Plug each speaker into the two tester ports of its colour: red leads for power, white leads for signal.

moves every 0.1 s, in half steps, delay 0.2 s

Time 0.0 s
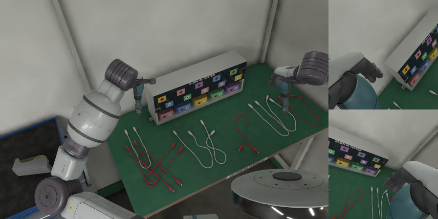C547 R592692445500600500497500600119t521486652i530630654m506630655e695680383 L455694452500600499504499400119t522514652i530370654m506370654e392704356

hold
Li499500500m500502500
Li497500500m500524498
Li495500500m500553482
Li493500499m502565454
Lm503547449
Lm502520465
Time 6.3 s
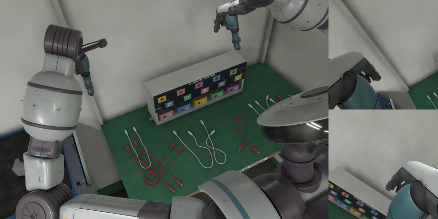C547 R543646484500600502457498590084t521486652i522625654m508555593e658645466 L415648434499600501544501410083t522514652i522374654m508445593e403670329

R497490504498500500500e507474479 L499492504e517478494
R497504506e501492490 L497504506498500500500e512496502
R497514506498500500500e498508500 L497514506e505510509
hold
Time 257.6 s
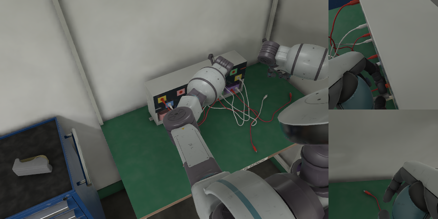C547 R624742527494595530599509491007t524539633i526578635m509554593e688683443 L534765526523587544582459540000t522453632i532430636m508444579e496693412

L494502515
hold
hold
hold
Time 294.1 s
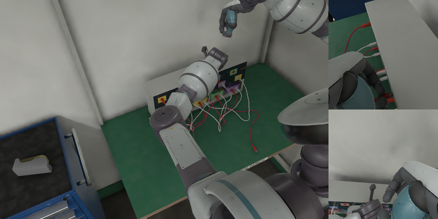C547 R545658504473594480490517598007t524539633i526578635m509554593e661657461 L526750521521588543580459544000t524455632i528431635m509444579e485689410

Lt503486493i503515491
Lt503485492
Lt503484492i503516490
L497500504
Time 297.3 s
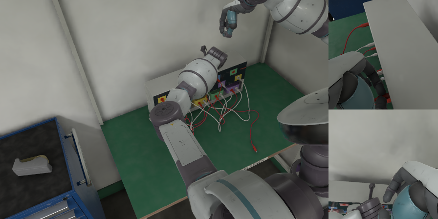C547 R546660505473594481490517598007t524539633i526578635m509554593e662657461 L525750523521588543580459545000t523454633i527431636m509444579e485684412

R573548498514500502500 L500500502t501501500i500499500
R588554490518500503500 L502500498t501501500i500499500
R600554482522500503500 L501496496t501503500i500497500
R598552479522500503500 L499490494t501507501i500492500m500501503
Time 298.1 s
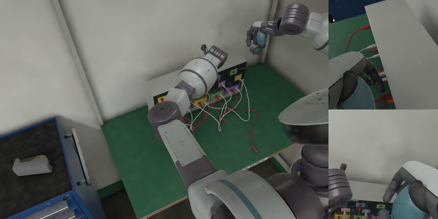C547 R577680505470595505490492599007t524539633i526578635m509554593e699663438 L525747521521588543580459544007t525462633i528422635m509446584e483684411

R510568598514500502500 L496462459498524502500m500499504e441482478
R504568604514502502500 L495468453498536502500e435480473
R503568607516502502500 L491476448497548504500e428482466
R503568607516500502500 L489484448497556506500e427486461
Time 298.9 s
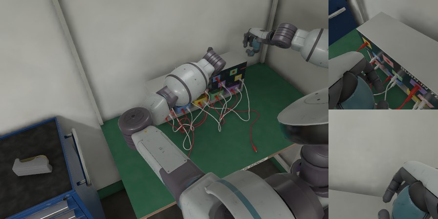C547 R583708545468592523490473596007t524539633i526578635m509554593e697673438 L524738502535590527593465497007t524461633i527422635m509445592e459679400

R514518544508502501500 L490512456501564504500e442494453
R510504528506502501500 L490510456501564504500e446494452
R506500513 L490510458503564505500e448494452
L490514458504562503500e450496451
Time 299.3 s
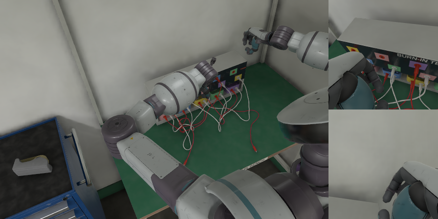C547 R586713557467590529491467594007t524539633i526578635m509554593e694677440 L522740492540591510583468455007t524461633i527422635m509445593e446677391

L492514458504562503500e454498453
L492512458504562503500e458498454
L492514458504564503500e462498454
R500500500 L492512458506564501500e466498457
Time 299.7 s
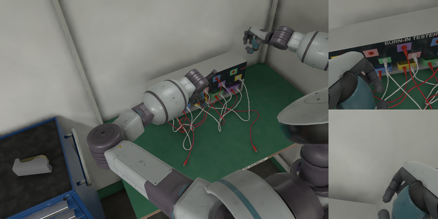C547 R587713558468590530491466593007t524539633i526578635m509554593e693677440 L520743482538592494555473421007t524461633i527422635m509445593e436676381

L491514462506562499500e469498461
L491518464504562499500
L490520468504562499500
L487522474504564499500
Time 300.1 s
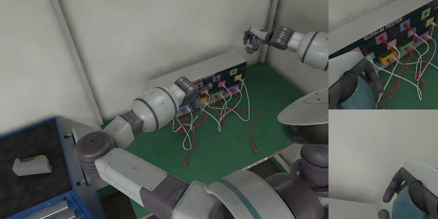C547 R587713558468590530491466594007t524539633i526578635m509554593e693678440 L518746473531593482514477404007t524461633i527422635m509445593e429675373

L485528476505564497500
L485528478505562497500e497514490
L485530480505562497500e503518496
L487530480505562497500e510524501
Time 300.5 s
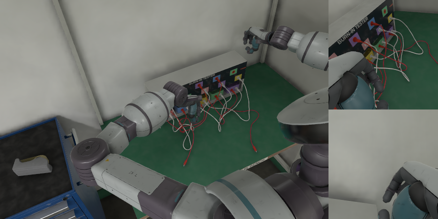C547 R587713558468590530491466593007t524539633i526578635m509554593e693678440 L515751467521594473469480407007t524461633i527422635m509445593e426677368

L487532478503564496500e513532506
L487528480503564496500e517530510
L487530478503564494500e520532515
L487530476501564494500e522528519
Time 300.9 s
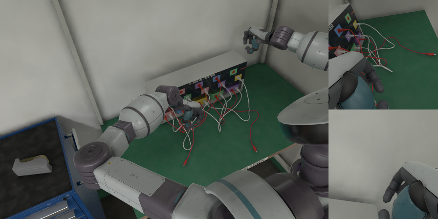C547 R587713558468590530491466593007t524539633i526578635m509554593e693677440 L512757462509595470431485430007t524461633i527422635m509445593e427681368

L487528476501564494500e527524524
L487530476501564496500e528520528
L487528476501562496500e530516530
L487534474499562496500e532518533
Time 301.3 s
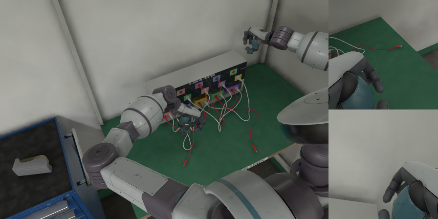C547 R587713558468590530491466593007t524539633i526578635m509554593e693678440 L509763457500595470406490468007t524461633i527422635m509445593e432688371

L487538474499560496500e532516531
L487546474498556498500
L488554472498548500500
L488560472498540500500
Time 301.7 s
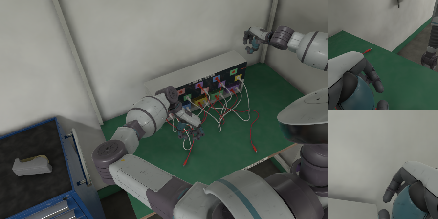C547 R587713558468590530491466593007t524539633i526578635m509554593e693678440 L506770451491596472401494511007t524461633i527422635m509445593e438691377

L491558475498532500500
L493552481498524500500
L496538485498516500500
L497524492e507504505
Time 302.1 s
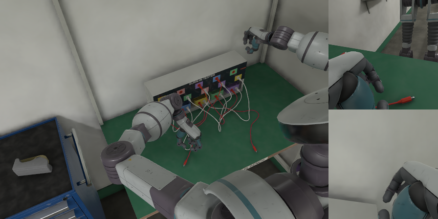C547 R587713558468590530491466593007t524539633i526578635m509554593e693678440 L503782446486596475407496538007t524461633i527422635m509445593e443697379

L499512496500504502500
hold
hold
hold
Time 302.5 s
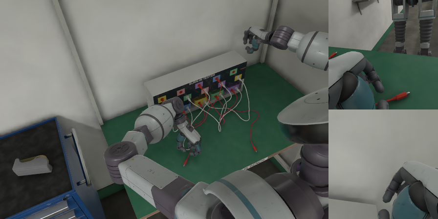C547 R587713558468590530491466593007t524539633i526578635m509554593e693677440 L503787444484595475410496543007t524461633i527422635m509445593e445698380

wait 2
L497504494
L494508485
L492514473500500498500
L489520466
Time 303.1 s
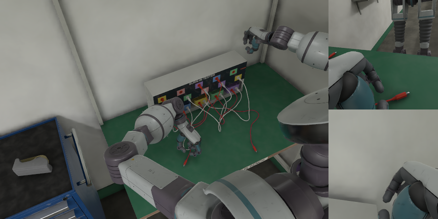C547 R587713558468590530491466593007t524539633i526578635m509554593e693678440 L502787444484595475410496543007t524461633i527422635m509445593e445699380

L489524466
L491522475
L496520487500502500500
L499518496
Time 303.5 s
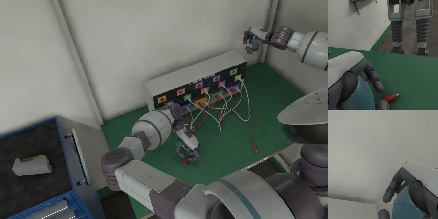C547 R587713558468590530491466593007t524539633i526578635m509554593e693678440 L500791438484596475410497543007t524461633i527422635m509445593e441701375

L500514498
L500510500
hold
Li499500500
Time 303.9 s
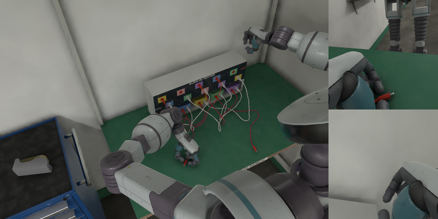C547 R587713558468590530491466594007t524539633i526578635m509554593e693678440 L500795436484596475410497544007t524461633i527422635m509445593e441702374

hold
hold
Lt500497500i500503500
Lt500496500i501504500
Lt500496500
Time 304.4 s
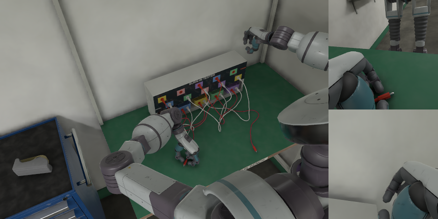C547 R587713558468590530491466593007t524539633i526578635m509554593e693678440 L500795436484596475410497544007t524461633i526422635m509445593e441703374

Lt500497501i501504501
Li500504501
Lt500497500i500504500
Lt499497500i500505500
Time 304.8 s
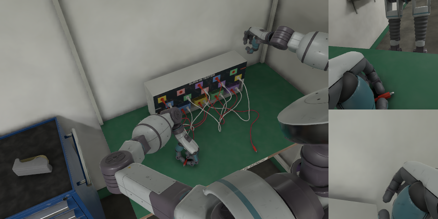C547 R587713558468590530491466593007t524539633i526578635m509554593e693678440 L500795436484596475410497544000t525457633i527427635m509445593e441703374

Lt500498499i500503499m500500499
Lt501493496i502508496m500500497
Lt502486493i503513492m500501496
Lt502485492i503514491m500500496
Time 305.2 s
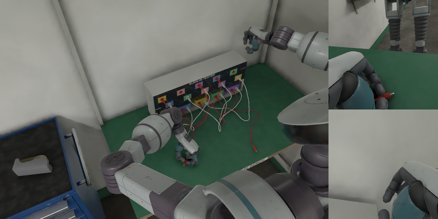C547 R587713558468590530491466593007t524539633i526578635m509554593e693678440 L500795436484596475410497544000t524456633i527430636m509445593e441703374

Lt502484492i502515491m500500496
Lm500500496
Lt501486493i501514492m500500496
Lt502484492i501515492m500500496
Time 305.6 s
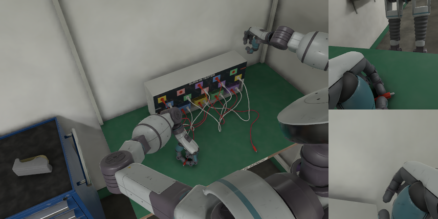C547 R587713558468590530491466593007t524539633i526578635m509554593e693678440 L500795436484596475410497544000t525454632i529431635m509446588e441703374

Lm500500496
L500502500m500500496
Lm500500497
Lt504484491m500499498
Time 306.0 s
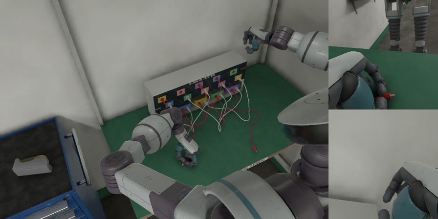C547 R587713558468590530491466593007t524539633i526578635m509554593e693678440 L500795436484596475410497544000t523454633i531432635m509446583e441703374

hold
L500500500
L500498500
L500492502500498500500t504485492i500513492m500499499
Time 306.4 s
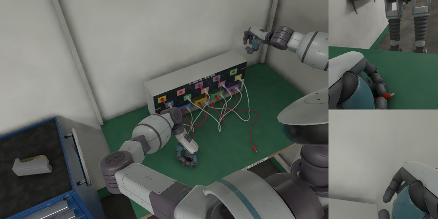C547 R587713558468590530491466593007t524539633i526578635m509554593e693678440 L500795436484596475410497544000t523454633i530432635m509445579e441703374

L499484504500496500500t504489495i499509495m500499498
L499476508500488500500t504493497i497506497e488484496
L500468514502478500500t504493496
L499458522502466502500
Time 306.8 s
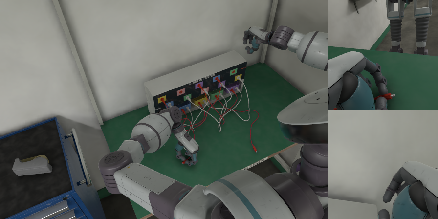C547 R587713558468590530491466593007t524539633i526578635m509554593e693678440 L500793436485596475409496542000t524455633i530432635m509444578e440702373

L500454530501456504500i501506497m500500501
L499454534499448504500t502492496i501507496
L499456536499440504500t502490495i501508495e469478473
L499458536501436504500t502488494i501510494e468476471
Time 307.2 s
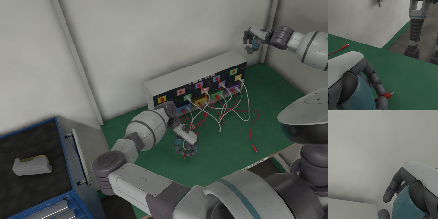C547 R587713558467590530491466593007t524539633i526578635m509554593e693678440 L500784441489595472402493516000t525455633i528432635m509444578e436698371

L499460536501436504500t503487493i502511493e468478469
L499462534499436504500t503485492i503513492e472480470
L497466534499434504500t503484491i503514491e472478472
L497464534499434504500t503484492i502515491e474474472
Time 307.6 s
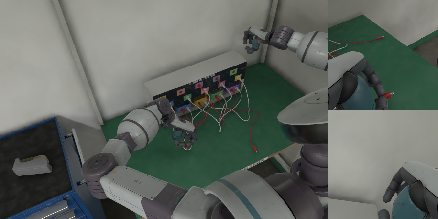C547 R587713558467590530491466593007t524539633i526578635m509554593e693678440 L500775449499595469405489472000t525455633i527431635m509444578e430694366

L500466532497436504500t503483492i501516491e477472477
L500464532497436504500i501516491e478470483
L500466532497436504500e480468487
L500466532495436503500e483468490
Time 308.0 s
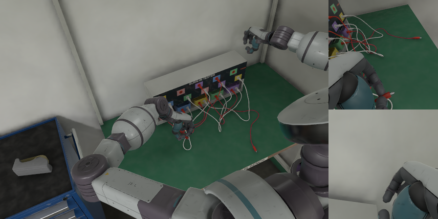C547 R587713558467590530491466593007t524539633i526578635m509554593e693677440 L501768456510594468429485432000t525454633i527431636m509444578e425688361

L500462532496436501500e489468494
L500464530496436501500
L500472528496436501500
L502472531496436501500
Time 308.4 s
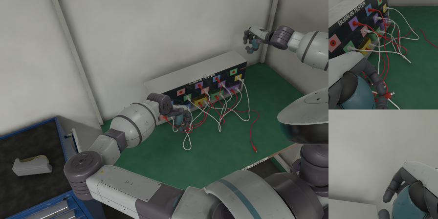C547 R587713558467590530491466593007t524539633i526578635m509554593e693677440 L501760463522594472467480408000t525454633i529431636m509444578e422681359

L502474531494436499500
L502478531494434499500e507492519
L504482529494434499500e513494524
L504484529494436499500e518500529
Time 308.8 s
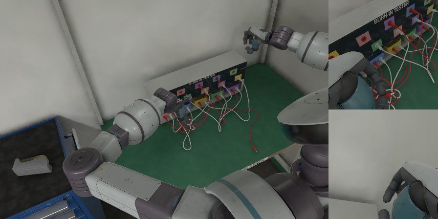C547 R587713558468590530491466593007t524539633i526578635m509554593e693678440 L501754470533593481512476404000t525454633i529431636m509444578e422678360

L504484529494436499500e522504531
L504488529494436497500e525508536
L506486529494436497500e527508540
L506486529494436497500e530506543
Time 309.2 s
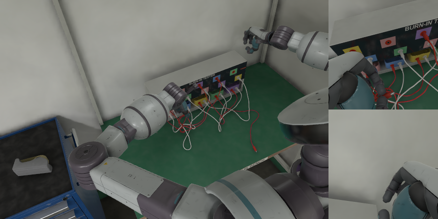C547 R587713558468590530491466594007t524539633i526578635m509554593e693677440 L502751477540591495554472421000t525454633i529431636m509444578e425678366

L506488529495436495500e534508545
L506486531497436495500e538508546
L508488529497436495500e542508548
L508488529497436495500e546510549
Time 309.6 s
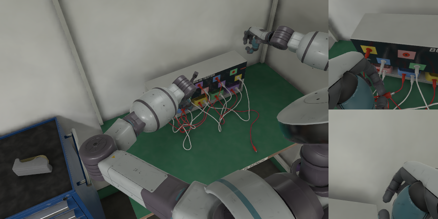C547 R587713558468590530491466593007t524539633i526578635m509554593e693678440 L503747484542590511583467454000t525454633i529431636m509444578e431680374

L508490531497436494500e550512549
L510500532497436494500e552516548
L509510534499438496500e556520548
L510516532499444496500e555522542
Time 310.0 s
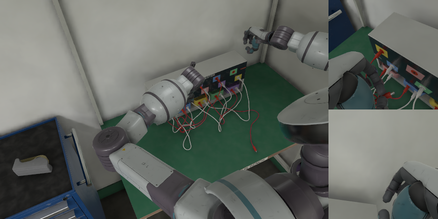C547 R587713558468590530491466593007t524539633i526578635m509554593e693678440 L504745491537588529593462497000t525454633i529431636m509444578e440682383

L508518529501454496500e550520535
L507516523500464498500e539516526
L504518515500476498500e528514518
L503512508500486500500
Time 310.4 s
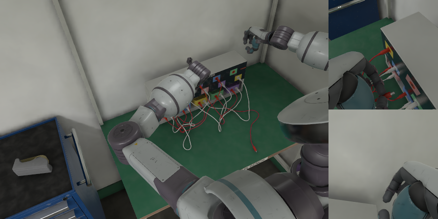C547 R587713558468590530491466593007t524539633i526578635m509554593e693677440 L505748498527587541586459531000t525454633i529431636m509444578e450686391

Lt503485492i501515490
L500500500t503489494i500511493m500500499
Lt502493496i499508495
Lt503493496
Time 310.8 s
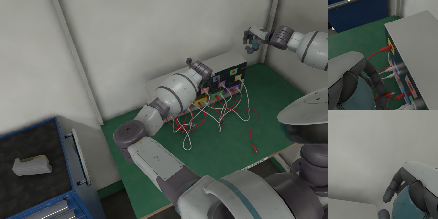C547 R587713558468590530491466593007t524539633i526578635m509554593e693678440 L506750500523587543583459539000t526454633i530432636m509444578e455688394

Li501507496
L497500506m500500501
L494502515498502498500
L488502527496504497500
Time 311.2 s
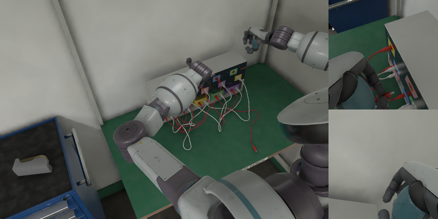C547 R587713558468590530491466593007t524539633i526578635m509554593e693678440 L505750500523587543583459538000t526455633i527432636m509444578e454688394

L485502534494504497500
L487502533
L490502525
L492500515500500500500t501492497
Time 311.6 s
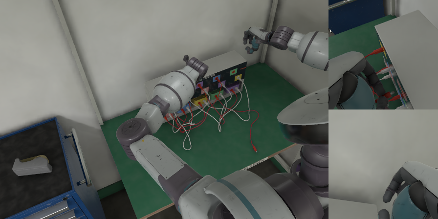C547 R587713558468590530491466593007t524539633i526578635m509554593e693678440 L503750506526588540583459538000t526455633i527432636m509444578e457687396

L494498511
L497498508
L497500506t502491496i502508495
L497502506t502490495i502510494
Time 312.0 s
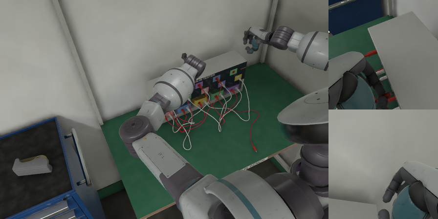C547 R587713558468590530491466593007t524539633i526578635m509554593e693678440 L502750509526588539583459538000t526455633i527431636m509444578e459687398

Lt503488494i503512493
L497502504t503487493i503513492
Lt503485493i502515491
Lt503484492i500518489
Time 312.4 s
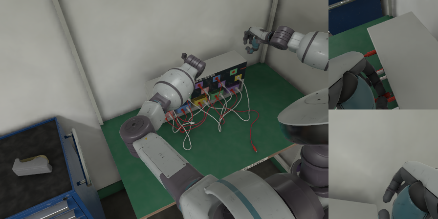C547 R587713558468590530491466593007t524539633i526578635m509554593e693678440 L501750509526588539583459538000t526454633i529431636m509444578e460687398

Li499518488
hold
Li502517489
L500502500
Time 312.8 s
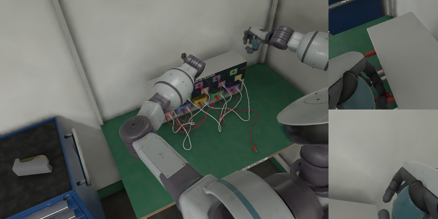C547 R587713558468590530491466593007t524539633i526578635m509554593e693677440 L501750509526588540583459538000t525454633i528431636m509444578e460687398

L503502490e492496497
L509500479
L511500479
Lt503487493i502513491
